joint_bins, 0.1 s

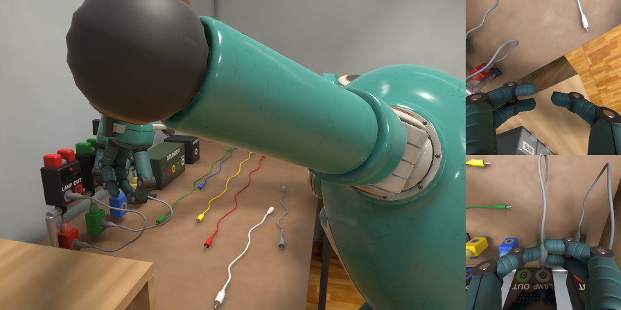R joints 127 24 -70 64 90 -96 -27, 569 81 138, 8 1 -100, -7 100 0, 3, tips 0 -11 129, 12 9 130, -12 10 131. L joints 138 85 -88 122 105 -93 32, 447 242 183, 10 12 -99, -84 55 -1, 19, tips 0 19 129, 12 -17 131, -12 -17 130. Torso joints 344. Base. Camera 147 709 414, 25 -92 -29, -97 -26 0

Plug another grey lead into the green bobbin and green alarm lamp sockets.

128 127 128 125 128 128 126 0 128 128 128 128 128 128 128 128 128 128 128 128 128 128 128 128 39 128 128 128 128 128 128 128 128 128 128 128 128 128
